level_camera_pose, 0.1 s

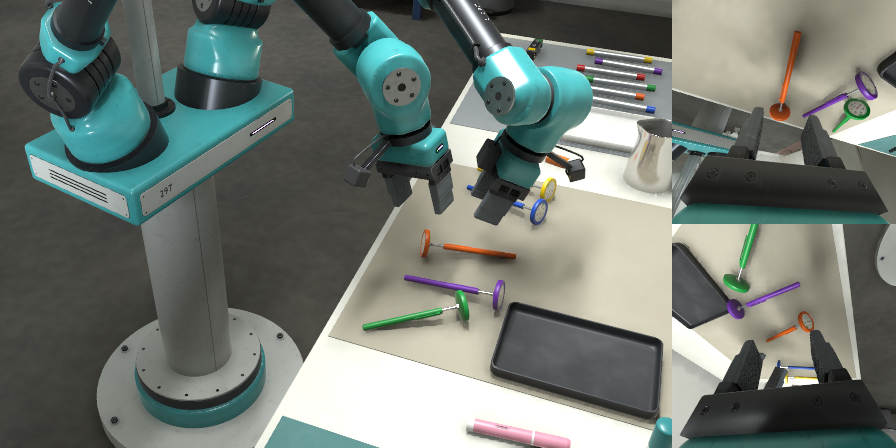R 127 610 891, 26 96 -5, -76 24 60, 60. L 232 647 929, -36 93 2, -7 0 -100, 48. Camera 750, 0 59 80, 100 -1 0
R532652473526596495424524560060 L558662482464593502493500400048

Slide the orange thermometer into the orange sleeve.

L558656482464593502493500400048
